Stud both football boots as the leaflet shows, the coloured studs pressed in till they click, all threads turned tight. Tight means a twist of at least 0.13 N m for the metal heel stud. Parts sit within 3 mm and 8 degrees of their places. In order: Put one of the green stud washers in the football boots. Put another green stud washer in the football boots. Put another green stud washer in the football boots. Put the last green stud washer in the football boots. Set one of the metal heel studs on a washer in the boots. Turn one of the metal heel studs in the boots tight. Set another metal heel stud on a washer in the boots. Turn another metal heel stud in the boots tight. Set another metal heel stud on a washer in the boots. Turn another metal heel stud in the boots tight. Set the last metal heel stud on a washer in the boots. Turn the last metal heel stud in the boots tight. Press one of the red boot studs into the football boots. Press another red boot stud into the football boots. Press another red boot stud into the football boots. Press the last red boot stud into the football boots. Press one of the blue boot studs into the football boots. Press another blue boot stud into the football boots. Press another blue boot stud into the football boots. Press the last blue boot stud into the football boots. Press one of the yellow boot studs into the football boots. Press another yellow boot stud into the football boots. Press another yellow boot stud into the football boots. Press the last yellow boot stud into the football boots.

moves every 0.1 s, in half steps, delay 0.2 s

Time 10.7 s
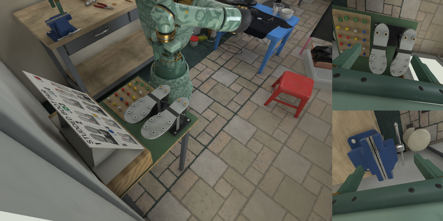C555 R340636523501600500569500428110e365606587 L497632401500600500569500427110e564596421

hold
B500502500
B500506500
R502498499 L502500499 B500513500
B501520500
B501526500
B501532500
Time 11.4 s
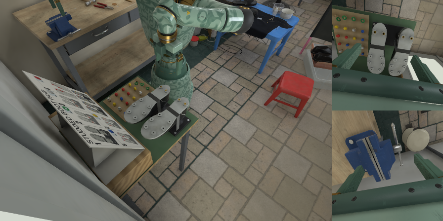C555 R343636521501600500569500428110e367606585 L499632398500600500569500427110e566596419

B501537500
B501542500
B501548501
B501552501
B501556500
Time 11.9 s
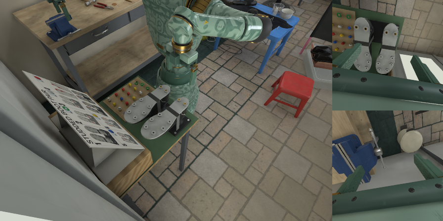C555 R356636506501600500569500428110e379606571 L512632384500600500569500427110e578596405

B501559500
B501561501
B501563501
B501563500
B502565500
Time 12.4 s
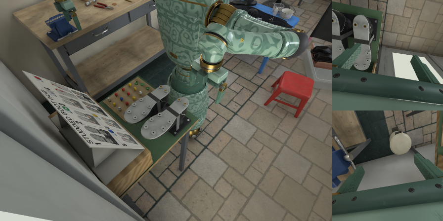C555 R377636482501600501570500428110e400606548 L534632360500600500569500427110e599596383

B502563500
B501563500
B501561501
B501559501
B501555500
